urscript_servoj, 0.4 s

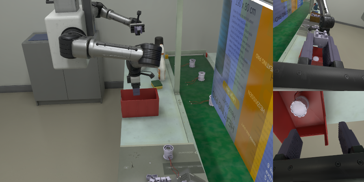R joints 86 15 -121 120 67 -65 -71, 339 -20 936, 3 1 -100, 4 -100 -1, 72. L joints 27 90 -45 117 5 59 -110, 376 319 1202, 9 -99 4, -100 -9 0, 21. Torso joints 441. Base. Camera 327 -1498 1712, 1 88 -47, 100 -3 -4
servoj([1.5007, 0.2607, -2.1078, 2.0870, 1.1731, -1.1310, -1.2367]) # right
rq_move(60) # right
servoj([0.4773, 1.5724, -0.7940, 2.0356, 0.0809, 1.0318, -1.9286]) # left
rq_move(197) # left
set_torso([0.441])
set_base([0.000, 0.000, 0.0000])

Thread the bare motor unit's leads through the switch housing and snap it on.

servoj([1.5380, 0.4384, -2.2043, 2.2239, 0.8669, -1.1444, -1.1789]) # right
servoj([0.4793, 1.5592, -0.7912, 2.0466, 0.0709, 1.0114, -1.9209]) # left
rq_move(255) # left
